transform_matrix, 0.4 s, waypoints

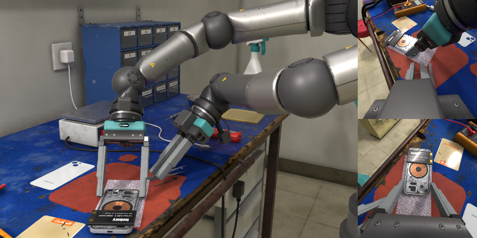R 536 -103 19, 16 55 -82, 96 -28 0, 70. L 455 -136 37, 69 22 -69, 30 -95 0, 13. Camera 612 569 367, -26 -92 -29, -96 27 1
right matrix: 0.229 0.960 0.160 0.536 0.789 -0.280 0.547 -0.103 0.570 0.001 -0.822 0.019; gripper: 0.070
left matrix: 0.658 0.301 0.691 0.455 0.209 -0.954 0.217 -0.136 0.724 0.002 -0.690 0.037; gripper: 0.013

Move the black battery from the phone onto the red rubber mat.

right matrix: 0.229 0.960 0.161 0.536 0.791 -0.280 0.545 -0.104 0.568 0.002 -0.823 0.017; gripper: 0.060
left matrix: 0.662 0.102 0.742 0.438 0.076 -0.995 0.069 -0.062 0.745 0.010 -0.667 0.048
